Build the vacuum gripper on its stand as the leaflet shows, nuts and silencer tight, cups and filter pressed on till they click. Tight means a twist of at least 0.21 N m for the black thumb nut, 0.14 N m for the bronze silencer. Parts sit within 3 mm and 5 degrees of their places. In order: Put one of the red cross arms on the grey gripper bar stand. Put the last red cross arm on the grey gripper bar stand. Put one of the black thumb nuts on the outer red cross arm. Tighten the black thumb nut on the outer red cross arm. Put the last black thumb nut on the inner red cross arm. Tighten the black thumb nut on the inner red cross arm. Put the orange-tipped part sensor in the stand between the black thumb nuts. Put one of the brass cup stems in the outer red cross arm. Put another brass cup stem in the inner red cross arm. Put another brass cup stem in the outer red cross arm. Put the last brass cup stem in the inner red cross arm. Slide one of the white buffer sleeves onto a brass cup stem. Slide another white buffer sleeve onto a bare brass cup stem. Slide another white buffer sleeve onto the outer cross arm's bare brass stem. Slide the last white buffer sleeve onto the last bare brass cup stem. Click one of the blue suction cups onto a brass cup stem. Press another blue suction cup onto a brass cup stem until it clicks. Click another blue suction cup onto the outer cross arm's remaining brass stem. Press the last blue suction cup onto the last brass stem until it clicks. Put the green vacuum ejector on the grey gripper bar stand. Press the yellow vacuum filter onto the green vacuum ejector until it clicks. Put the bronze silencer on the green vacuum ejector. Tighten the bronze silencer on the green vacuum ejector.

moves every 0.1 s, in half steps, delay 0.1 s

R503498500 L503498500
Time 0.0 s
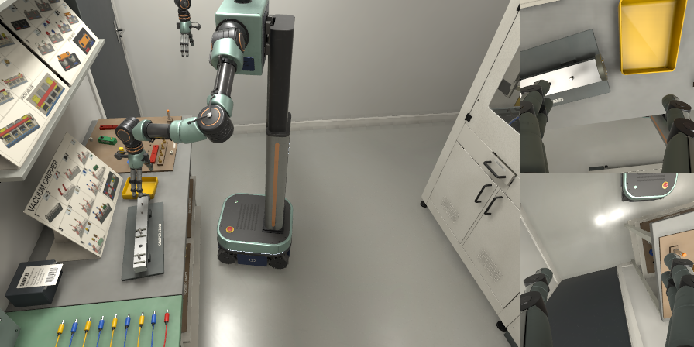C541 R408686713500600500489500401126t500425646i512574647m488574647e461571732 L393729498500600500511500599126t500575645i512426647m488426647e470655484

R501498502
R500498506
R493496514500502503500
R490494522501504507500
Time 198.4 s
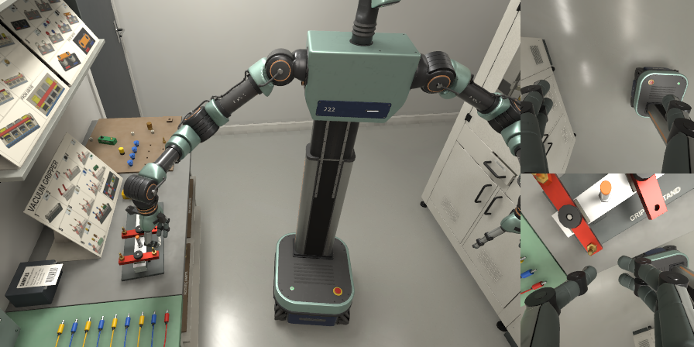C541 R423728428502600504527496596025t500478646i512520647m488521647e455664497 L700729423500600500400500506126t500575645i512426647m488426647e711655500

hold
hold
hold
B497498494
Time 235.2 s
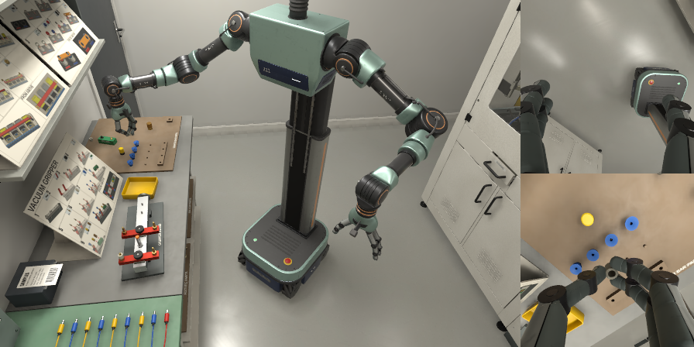C541 R355728563503600505548494588003t500491645i512511646m488510647e423667599 L591729424500600500419500559126t500575645i512426647m488426647e642655484

B531521576
B531521578
R504496502 B530520576
B529519574
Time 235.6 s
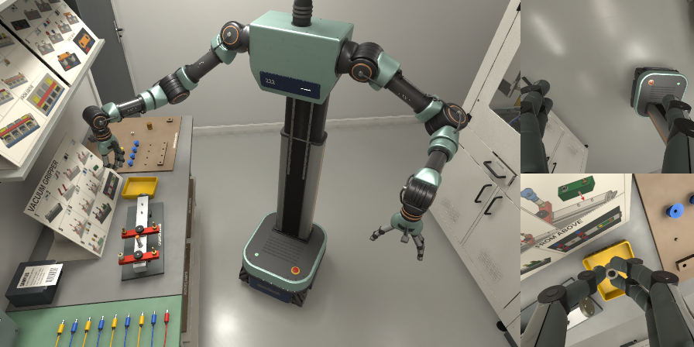C541 R363728504501600506527494596003t500491645i512511646m488510647e420667555 L624729423500600500408500539126t500575645i512426647m488426647e660654493

B528519569
B524516560
B522514553
Rt500507497i500493497 B517510542
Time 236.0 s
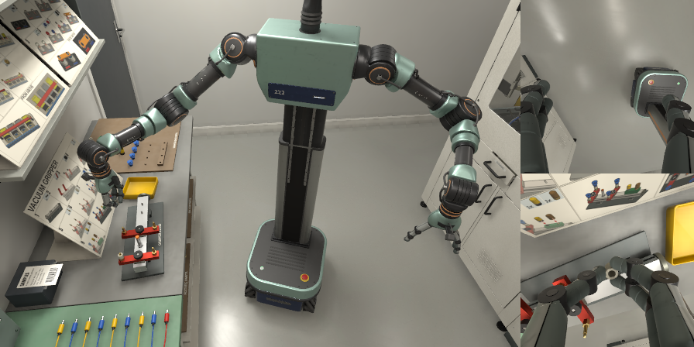C541 R381728455500600507507493600003t500491645i512511646m488510647e426668520 L653729428500600500402500520126t500575645i512426647m488426647e673654502

B512507530
B507504517
hold
hold
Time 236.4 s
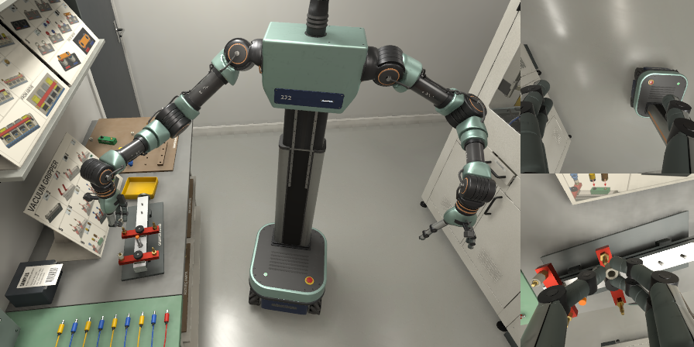C541 R386728445500600507503493600002t500491645i512511646m488510646e429668509 L659729429500600500401500515126t500575645i512426647m488426647e677654506

hold
hold
hold
hold
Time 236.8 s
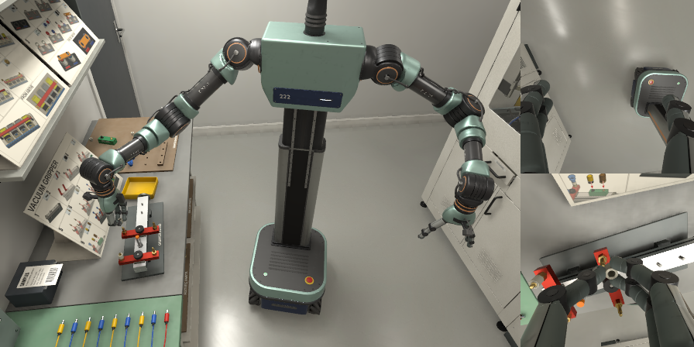C541 R386728446500600506503494600002t500491645i512511646m488510646e429667509 L659729430500600500401500515126t500575645i512426647m488426647e676655506

hold
hold
hold
R502508496
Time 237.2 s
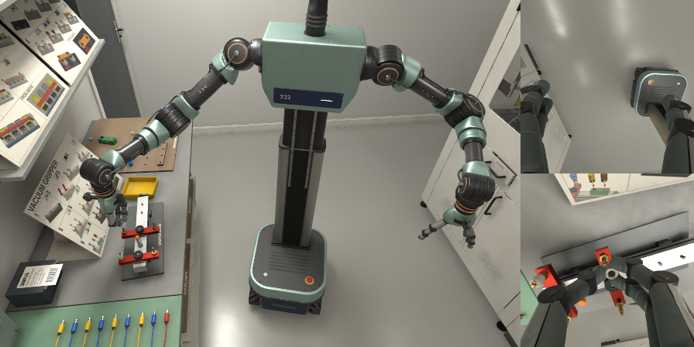C541 R386728445500600506503494600002t500491645i512511646m488510646e429667509 L659729430500600500401500515126t500575645i512426647m488426647e676655506

R504518489502500499500
R505514490
hold
hold
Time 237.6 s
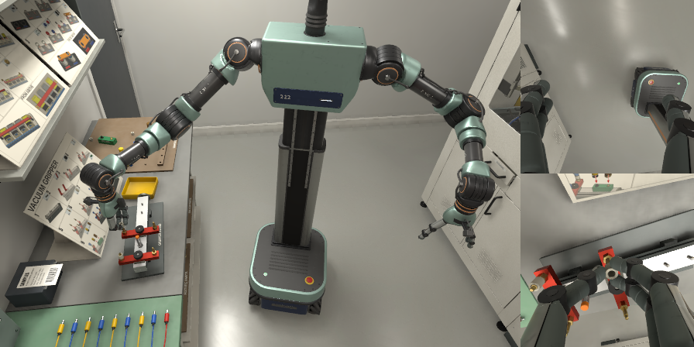C541 R386731443500600507503493600002t500491645i512511646m488510646e430668506 L659729429500600500401500515126t500575645i512426647m488426647e676655506

hold
hold
hold
hold
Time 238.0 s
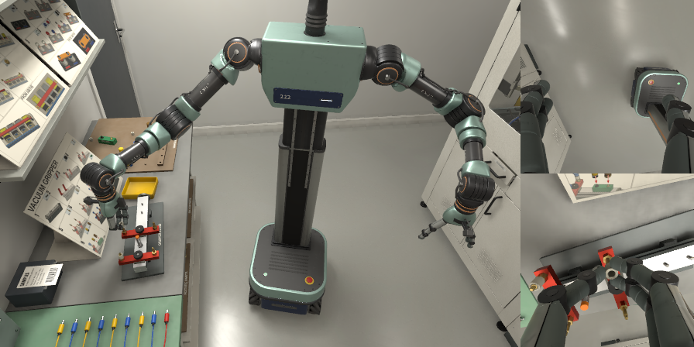C541 R386731444500600507503493600002t500491645i512511646m488510646e430668506 L659729430500600500401500515126t500575645i512426647m488426647e676655506

R500496500
R500496503
hold
hold
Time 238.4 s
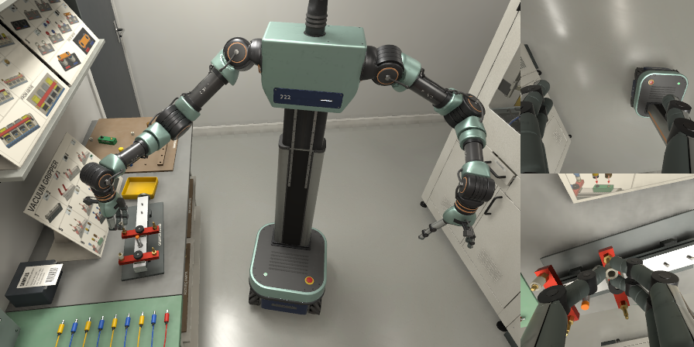C541 R386730444500600507503493600002t500491645i512511646m488510646e430668506 L659729430500600500401500515126t500575645i512426647m488426647e676655506

hold
R501500502
R500502500502500499500
R500504500
R501504502
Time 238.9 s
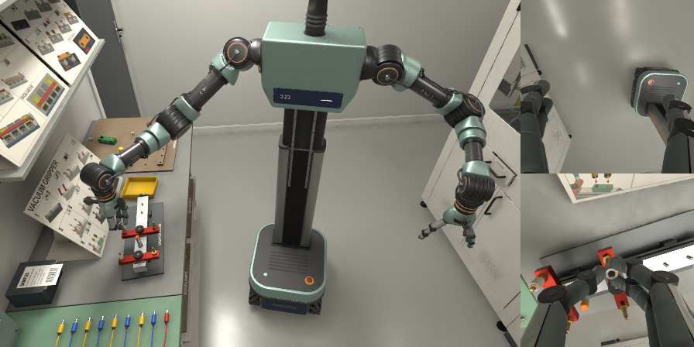C541 R386731443501600508503492600002t500491645i512511646m488510646e431667505 L659729430500600500401500515126t500575645i512426647m488426647e676655506

R503504503
R500502503
R500504503
R501506502
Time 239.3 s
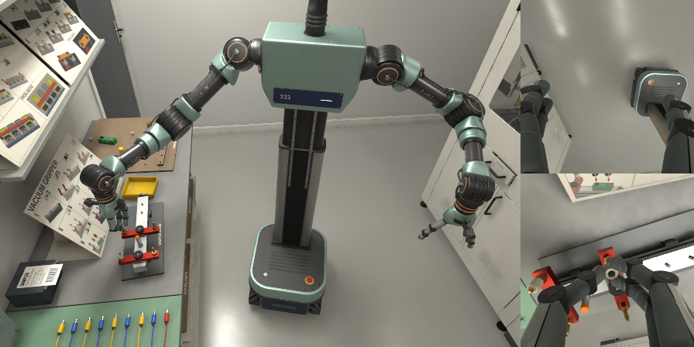C541 R386732444501600508503492600002t500491645i512511646m488510646e431668504 L659729430500600500401500515126t500575645i512426647m488426647e676655506

R501508502
R500508503
R500508503
R501508502
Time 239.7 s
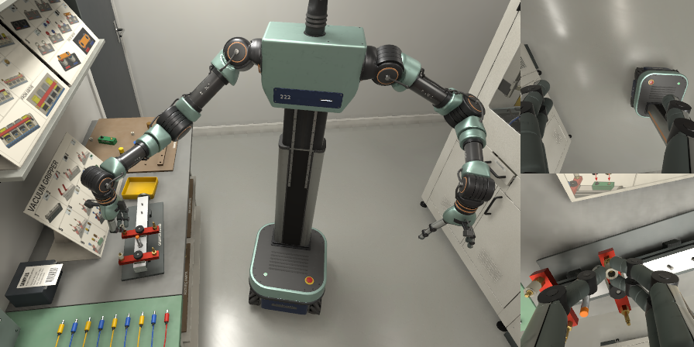C541 R386734444501600508503492600002t500491645i512511646m488510646e431668504 L659729430500600500401500515126t500575645i512426647m488426647e676655506

R501506502
R501506502
R500508503
R500508503
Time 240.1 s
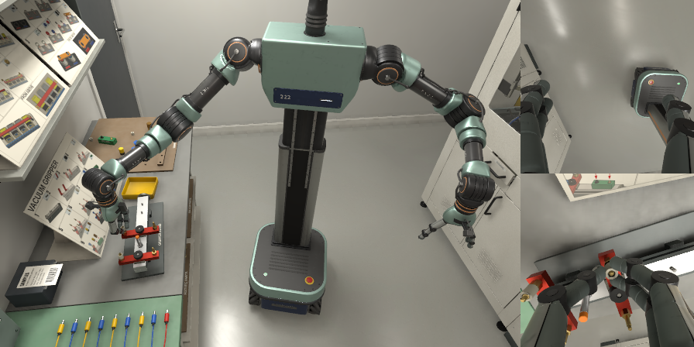C541 R386736443501600508503492600002t500491645i512511646m488510646e432668503 L659729430500600500401500515126t500575645i512426647m488426647e676655506

R500504503
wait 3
Rt500504498i500495498m500496499
Rt500501500i500499500m500499500
R501500502t500499500i500501500m500501500
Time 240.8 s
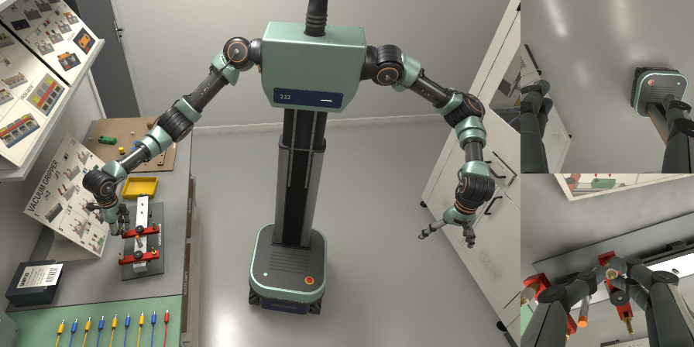C541 R386737444501600508503492600003t500490645i512511646m488511647e432668503 L659729430500600500401500515126t500575645i512426647m488426647e676655506

Rt500498500i500503500m500503500
Rt500497500i500504500m500504500
Rt500493500i500506500m500506500
R500498503t500492500i500509500m500508500
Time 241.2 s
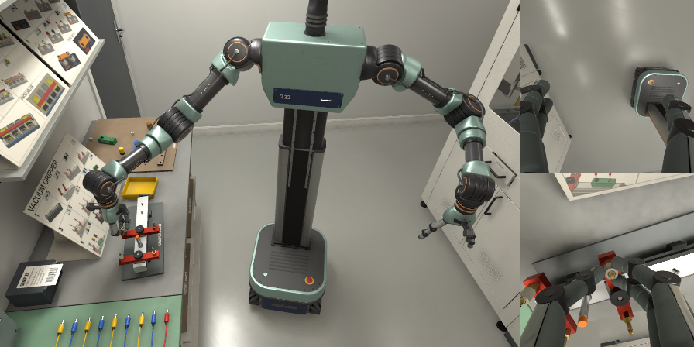C541 R386737443501600508503492600011t500487646i512515646m488514647e432668503 L659729430500600500401500515126t500575645i512426647m488426647e676655506

Ri500506500m500506500
Rt500496500i500502500m500503500
hold
R501490504t500498500i500499500
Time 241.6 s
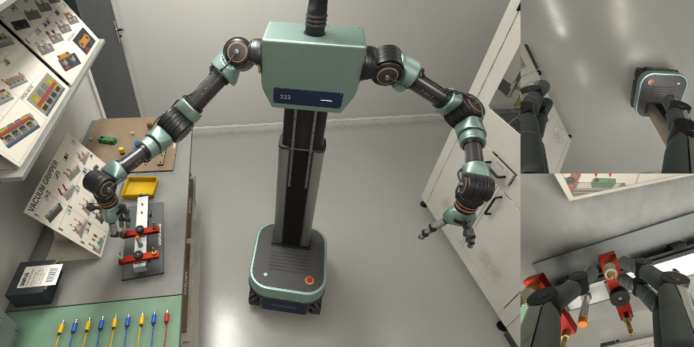C541 R386737444501600508503492600022t500480646i512520646m488520647e432668503 L659729430500600500401500515126t500575645i512426647m488426647e676655506

R502466506498496501500
R508448512498492501500
R522456529498488501500
R530476538498488501500
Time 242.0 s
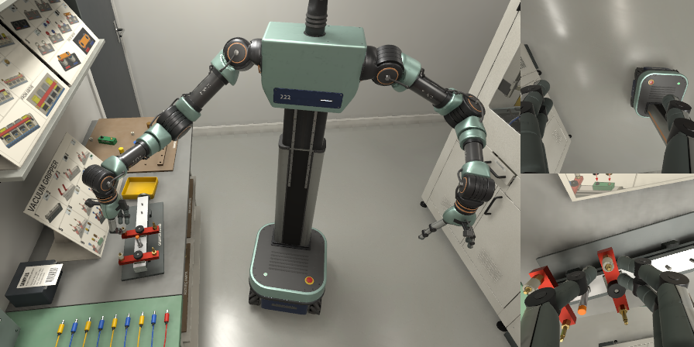C541 R388729446499600507498493600023t500479646i512520646m488520647e429669511 L659729430500600500401500515126t500575645i512426647m488426647e676654506

R522490529499492498500
hold
hold
hold
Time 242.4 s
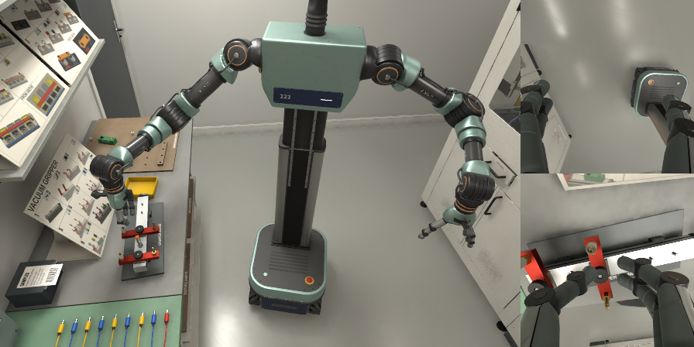C541 R391728450499600506494494600023t500479646i512520646m488520647e428670516 L659729430500600500401500515126t500575645i512426647m488426647e676655506

hold
hold
B499498496
B497494487
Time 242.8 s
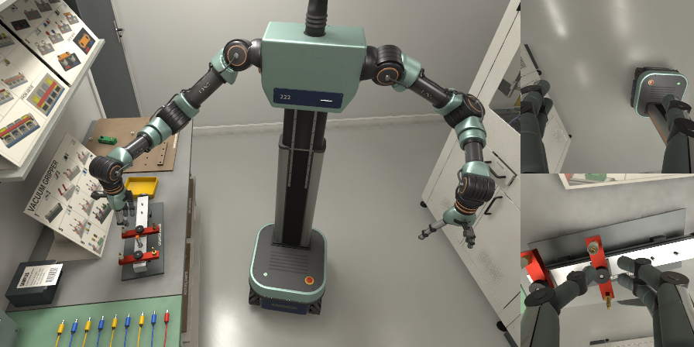C541 R391728449500600506494494600023t500479646i512520646m488520647e428670517 L659729430500600500401500515126t500575645i512426647m488426647e676655505

B494489474
B490483462
B487478451
B485474441
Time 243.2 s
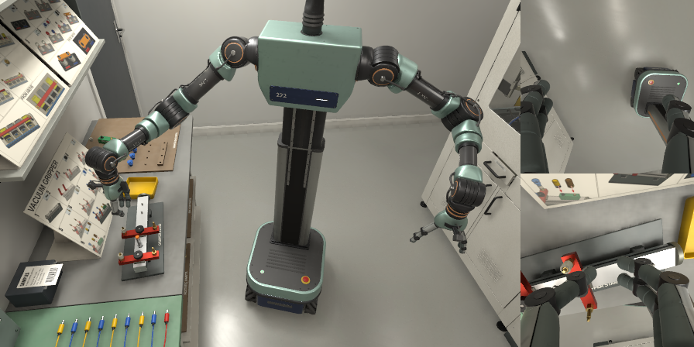C541 R376728472500600507505493600023t500479646i512520646m488520647e420670535 L640730423500600500403500526126t500575645i512426647m488426647e666654497

B483472434
B481469428
B480468425
B479467422
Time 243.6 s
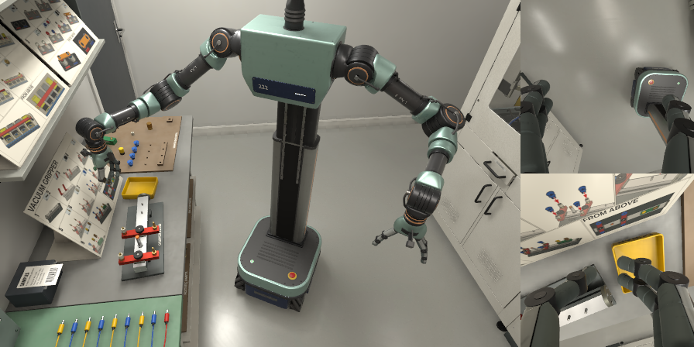C541 R354728520502600506526494596023t500479646i512520646m488520647e410670572 L602729417500600500411500546126t500575645i512426647m488426647e643654484

B479467422
B481468425
B482470430
B484473437
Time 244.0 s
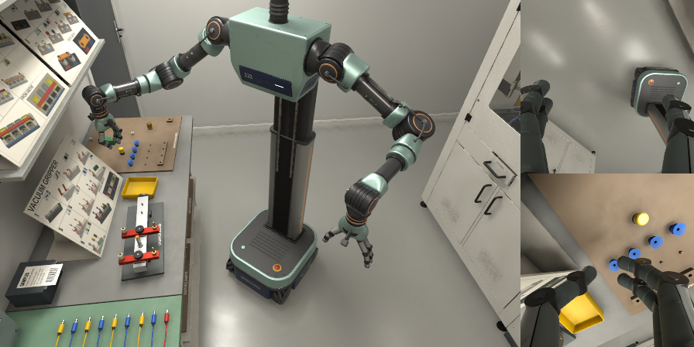C541 R342729570503600505544494589023t500479646i512520646m488520647e408670614 L565729419500600500422500563126t500575645i512426647m488426647e615655476

R506496498501500502500 B486476444
R506496498 B488481454
B491485465
B494490476
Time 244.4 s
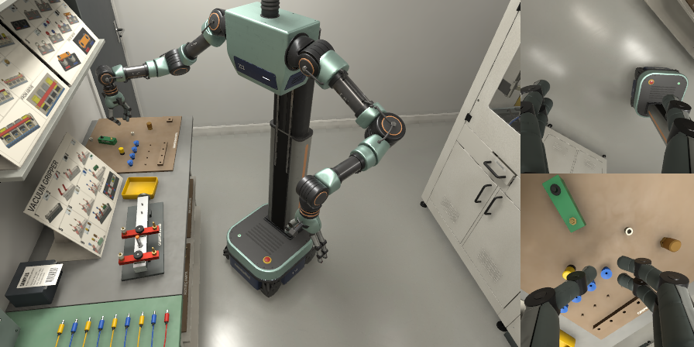C541 R341729612504600505559494581023t500479646i512520646m488520647e412670640 L535729427500600500433500575126t500575645i512426647m488426647e597655474

B498495489
hold
hold
hold
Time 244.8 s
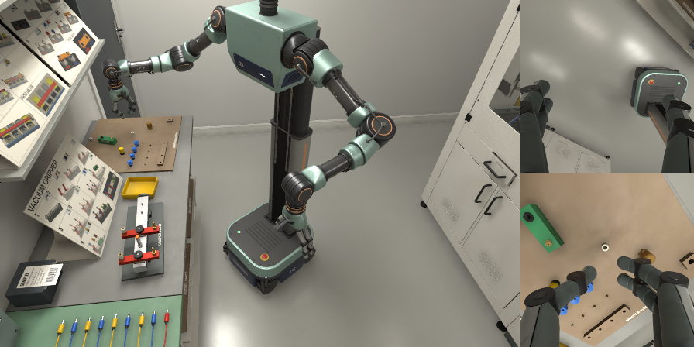C541 R341729616504600505560494580023t500479646i512520646m488520647e413670643 L532729427500600500435500576126t500575645i512426647m488426647e595655473

hold
hold
hold
hold
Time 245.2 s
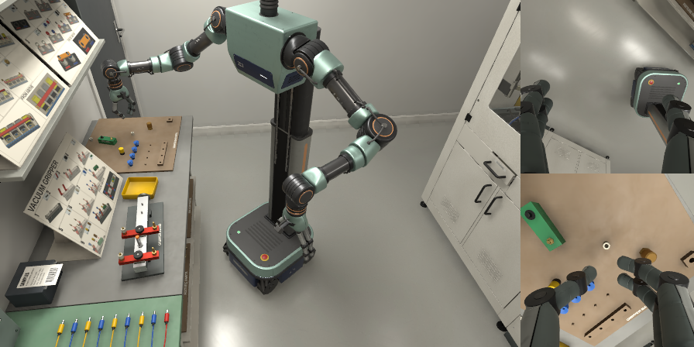C541 R341728616504600505560494580023t500479646i512520646m488520647e413670643 L532729427500600500435500576126t500575645i512426647m488426647e595655473

hold
hold
R501520502
R503544503
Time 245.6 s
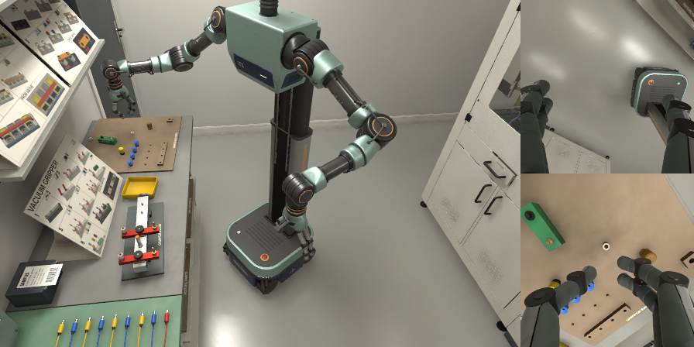C541 R341730616504600505560494580023t500479646i512520646m488520647e413670642 L532729427500600500435500576126t500575645i512426647m488426647e595655473

R504570505
R501582504
R501576504
R501556502
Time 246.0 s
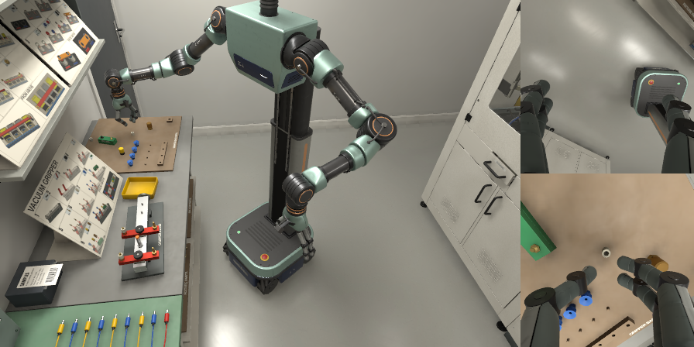C541 R341746617504600505560493580023t500479646i512520646m488520647e414674636 L532729427500600500435500576126t500575645i512426647m488426647e595655473

R503528500
R503508503
hold
R501498502
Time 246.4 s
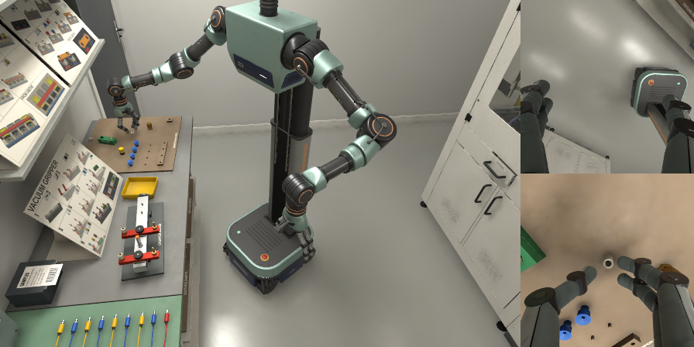C541 R341750617504600505560494580023t500479646i512520646m488520647e414674635 L532729427500600500435500576126t500575645i512426647m488426647e595655473

R500500500
R500518500
R501536502499500498500t500504500i500497501m500495500
R501532502t500505500i500496501
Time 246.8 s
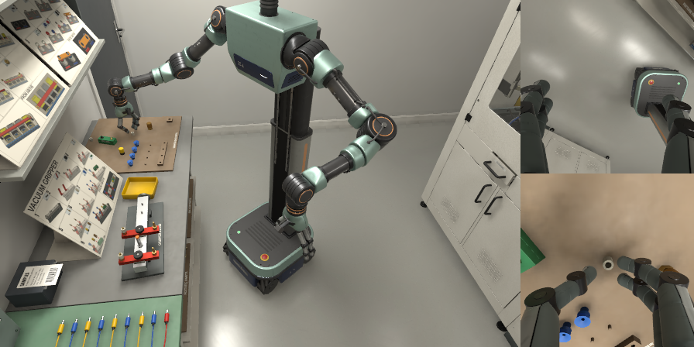C541 R341754617504600505560494580023t500479646i512519646m488519647e413674632 L532729427500600500435500576126t500575645i512426647m488426647e595655473

R501514502t500505500i500496500m500494500
R501504502t500505500i500494500m500494500
Rt500505500i500494500m500494500
Rt500505500m500494500
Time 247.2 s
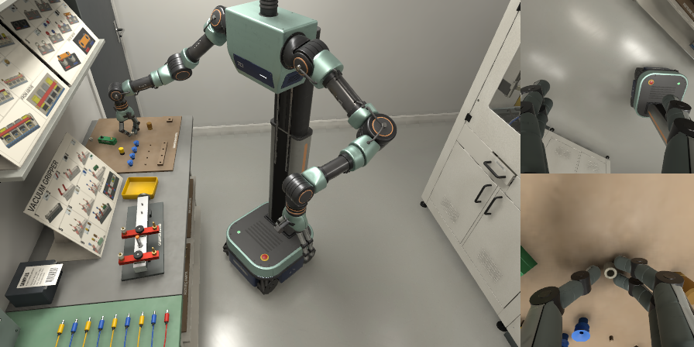C541 R341756617504600505560494580010t500486646i512514647m488512647e413674630 L532729427500600500435500576126t500575645i512426647m488426647e595655473

Rt500505500i500494500m500494500
Rt500501500i500499500m500494500
Rt500503499i500497499m500498499
Rt500506497i500495497m500496497
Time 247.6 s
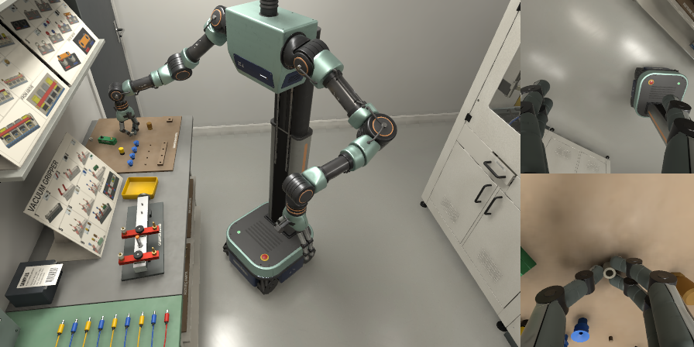C541 R341756617504600505560494580006t500487646i512512648m488508648e413674630 L532729427500600500435500576126t500575645i512426647m488426647e595655473

Rt500510495i500492496m500495496
R501494502i500493497m500494497
R501468502
R501436502t500508497
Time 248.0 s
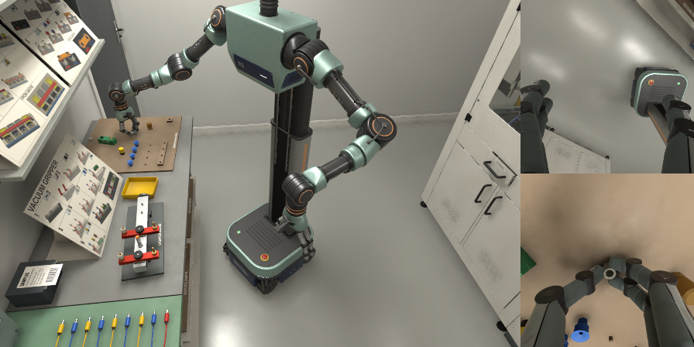C541 R341754616504600505560493580003t500489645i512510646m488508646e413674632 L532729427500600500435500576126t500575645i512426647m488426647e595655473

R503404503501502502500
R503388503500504500500
R503398503
R501420502500502500500
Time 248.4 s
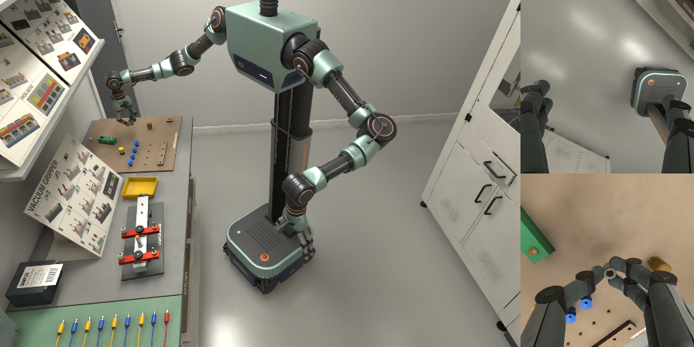C541 R341735617503600505561494579003t500489645i512510647m488508646e413671642 L532729427500600500435500576126t500575645i512426647m488426647e595655473

R501456502
hold
hold
hold
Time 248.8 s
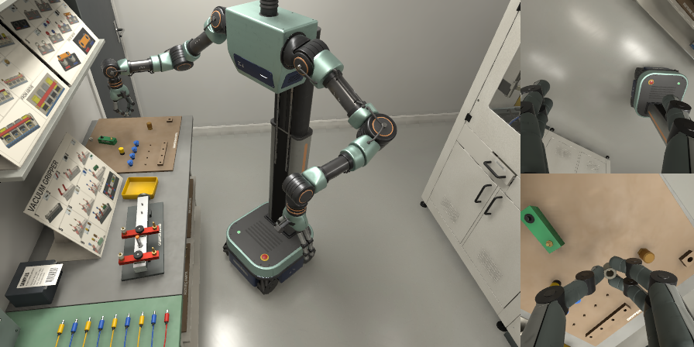C541 R341728617504600505562494578003t500489645i512510647m488508646e413669644 L532729427500600500435500576126t500575645i512426647m488426647e595655473

hold
R503498500 B500501505
B501503514
B502506524
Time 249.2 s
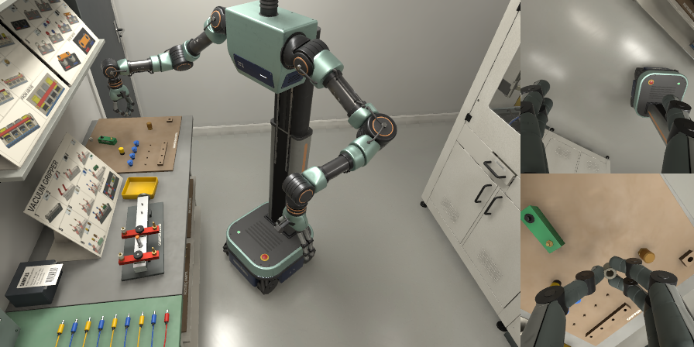C541 R341728613504600505560494579003t500489645i512510647m488508646e412669641 L535729427500600500433500575126t500575645i512426647m488426647e597655474

B502509533
R503496497500500500500 B502511542
B503514551
B503515558
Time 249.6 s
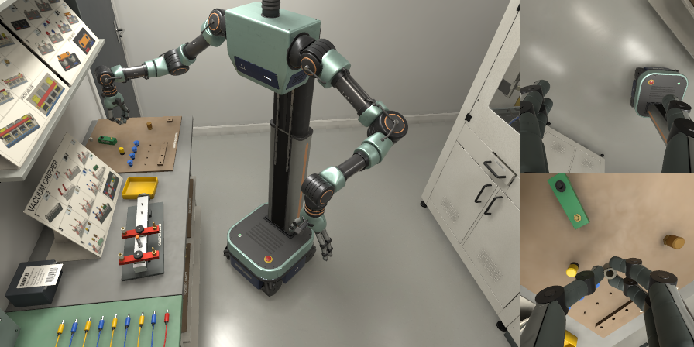C541 R341728587503600505551494586003t500489645i512510647m488508646e408669624 L556729426500600500425500566126t500575645i512426647m488426647e612655480

B503517564
B503518570
B504520575
B504520578
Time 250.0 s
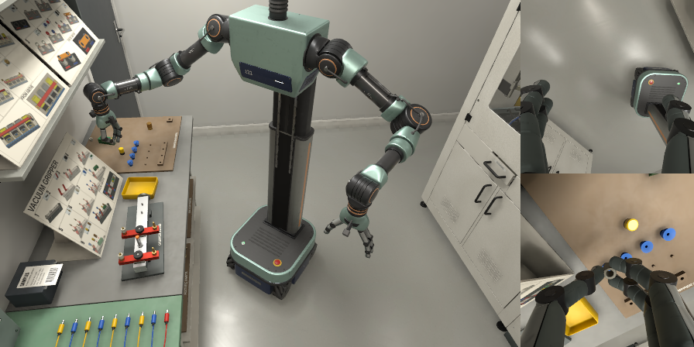C541 R347728549502600506534494594003t500489645i512510647m488508646e407669593 L587729428500600500414500552126t500575645i512426647m488426647e636655494

B504521580
B503521582
B503521581
B504521580
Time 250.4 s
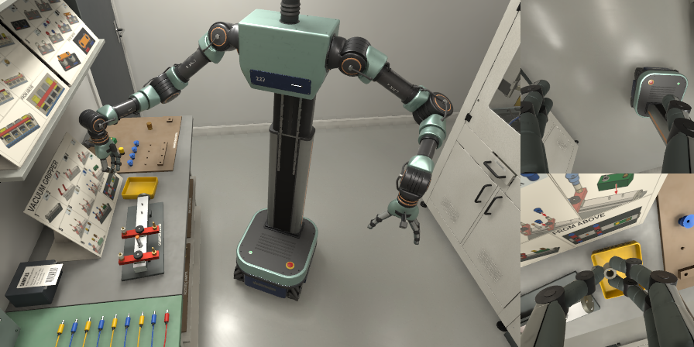C541 R368728495500600507508493599003t500489645i512511647m488508646e413669557 L632729443500600500404500527126t500575645i512426647m488426647e659654517

B504520578
B503519573
B503518569
B503516562
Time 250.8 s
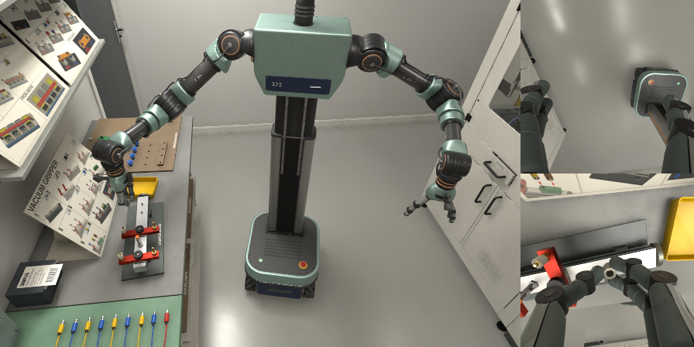C541 R393728460499600507488493599003t500489645i512511647m488508646e426669527 L662729461500600500400500507126t500575645i512426647m488426647e675654542

B503514555
B503512549
B503510540
B502508531
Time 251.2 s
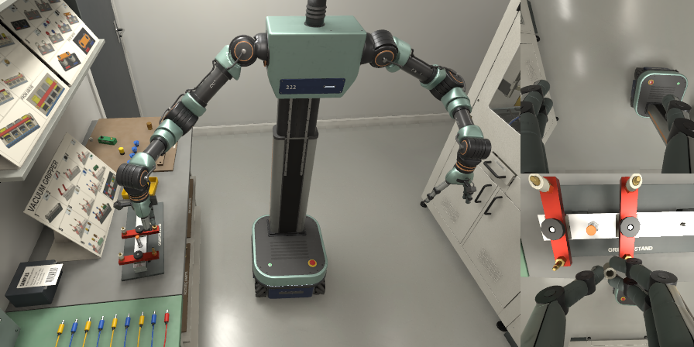C541 R419727434498600506472493596003t500489645i512511647m488508646e438669509 L684729481500600500400500490126t500575645i512426647m488426647e682654559

B501506521
B500502510
hold
hold
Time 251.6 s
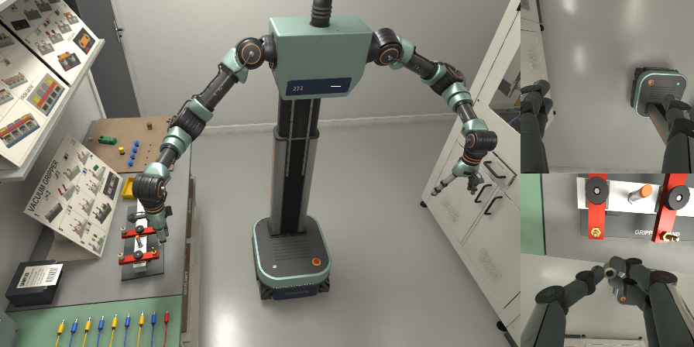C541 R426727429497600506468493594003t500489645i512511647m488508646e442669504 L689729487500600500401500486126t500575645i512426647m488426647e684654565

hold
hold
hold
hold
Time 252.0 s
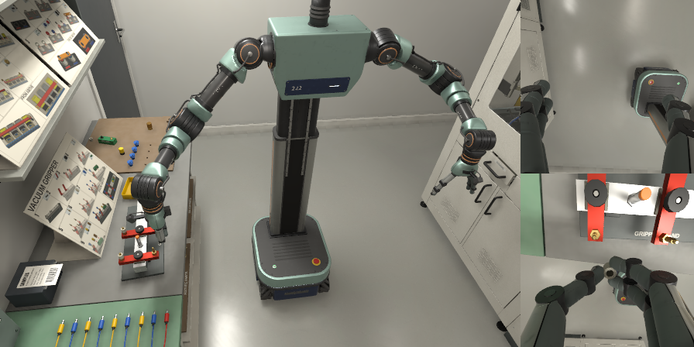C541 R425728429498600506468494594003t500489645i512511647m488508646e442669504 L688729487500600500401500486126t500575645i512426647m488426647e684655565

hold
hold
R496500501
R482500489
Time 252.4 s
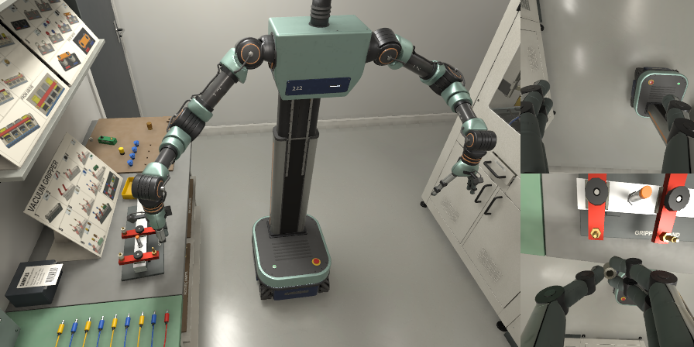C541 R425728429498600506468494594003t500489645i512511647m488508646e442669504 L688729487500600500401500486126t500575645i512426647m488426647e684655565

R469504476498500501500
R465510472
R467514473500500503500
R480508486
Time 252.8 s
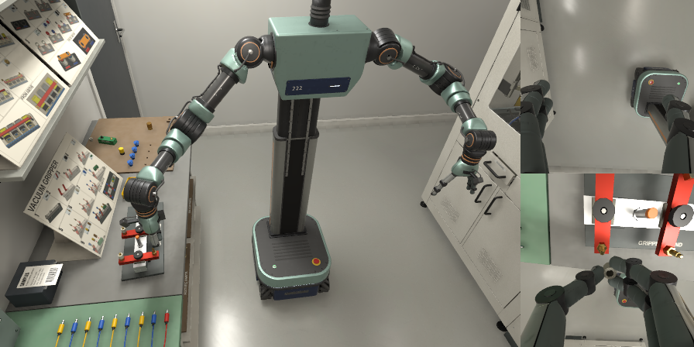C541 R418730423497600506468493595003t500489645i512511647m488508646e446667495 L688729486500600500401500486126t500575645i512426647m488426647e684655565

R495502497
hold
hold
hold
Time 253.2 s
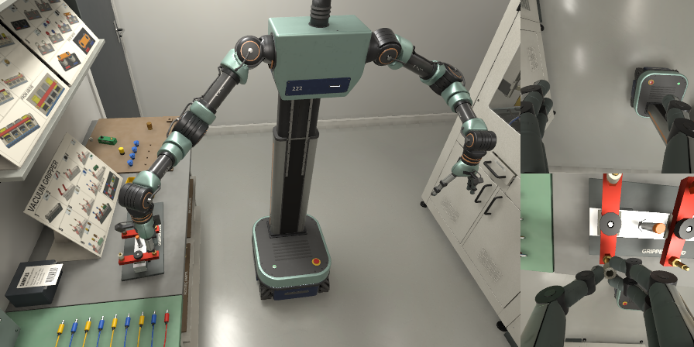C541 R418730423496600506468493594003t500489645i512511647m488508646e446666494 L688729487500600500401500486126t500575645i512426647m488426647e684654565

hold
hold
R500500500
R501502502497500500500
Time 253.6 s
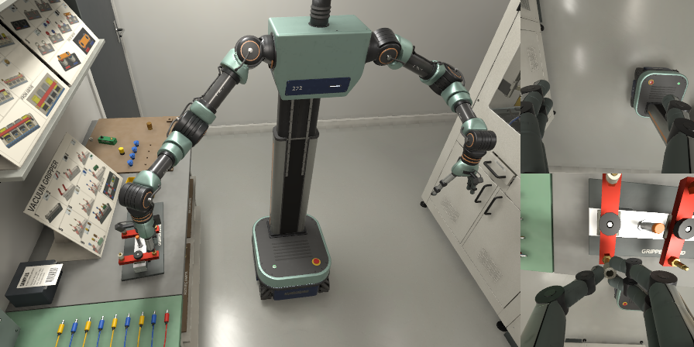C541 R418731423496600506468493594003t500489645i512511647m488508646e446666494 L688729487500600500401500486126t500575645i512426647m488426647e684655565

R500502503
R498502504
R500502503
R500506503
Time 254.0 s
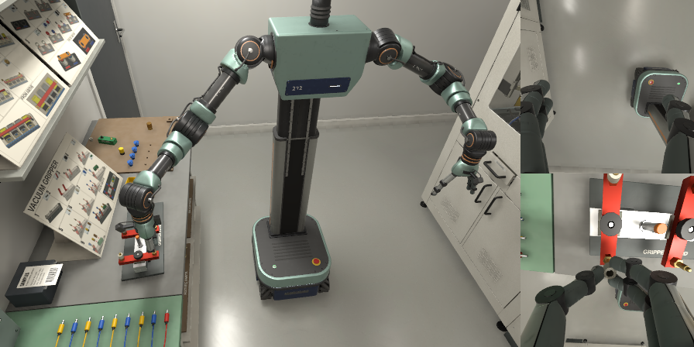C541 R418731423496600505468495595003t500489645i512511647m488508646e446667495 L688729487500600500401500486126t500575645i512426647m488426647e684655565

R500506503
R500506503
R500508503
R500508503
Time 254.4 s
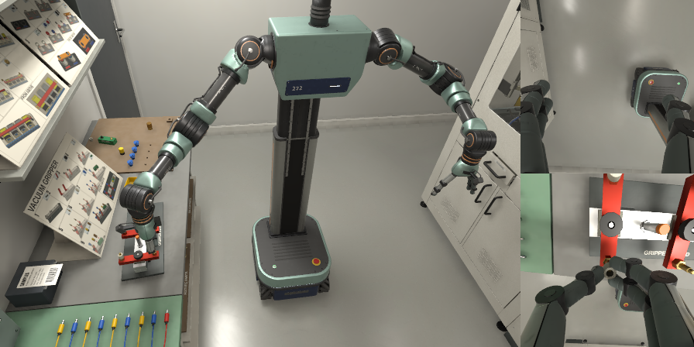C541 R418733423496600505468494595003t500489645i512511647m488508646e447667495 L688729487500600500401500486126t500575645i512426647m488426647e684655565

R501508502
R501508502
R501508502
R500508503
